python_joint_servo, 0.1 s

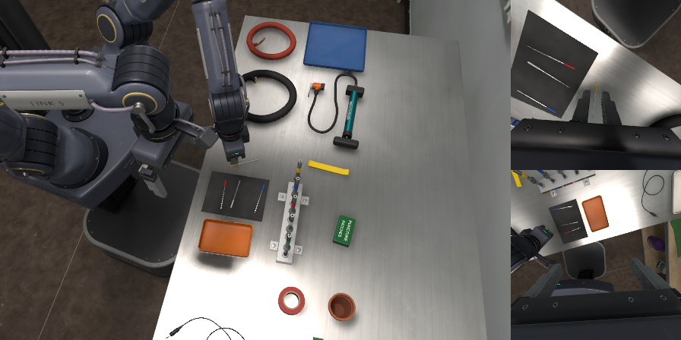R joints -21 13 1 88 -19 87 24, 415 -162 337, 0 0 -100, 0 -100 0, 110. L joints -15 47 12 104 -39 46 -88, 425 36 52, -1 0 -100, -60 80 0, 18. Torso joints 525. Camera 679 -419 939, -18 44 -88, 93 37 -1
right.servo_j([-0.366, 0.219, 0.019, 1.535, -0.328, 1.526, 0.423])
right.gripper.move(0.110)
left.servo_j([-0.257, 0.820, 0.211, 1.818, -0.686, 0.795, -1.529])
left.gripper.move(0.018)
torso.move(0.525)

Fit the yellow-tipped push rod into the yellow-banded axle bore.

left.servo_j([-0.256, 0.821, 0.209, 1.823, -0.691, 0.785, -1.527])
